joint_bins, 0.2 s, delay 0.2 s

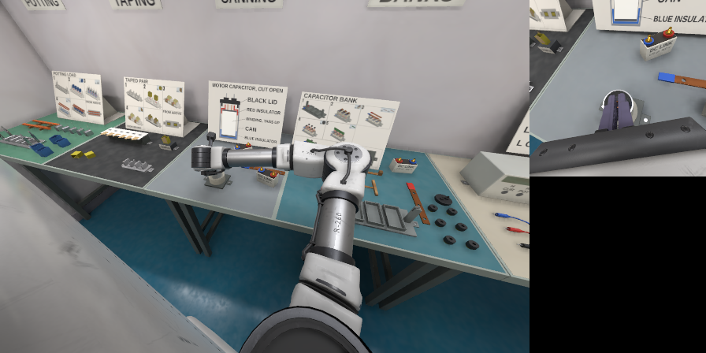R joints -1 102 -95 110 -129 68 81, 628 497 91, 56 50 -67, 67 -74 0, 4. Torso joints 587. Base. Camera 242 42 535, 64 37 -67, 50 -87 0

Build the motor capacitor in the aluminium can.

128 128 128 128 128 128 128 45 128 128 128 128
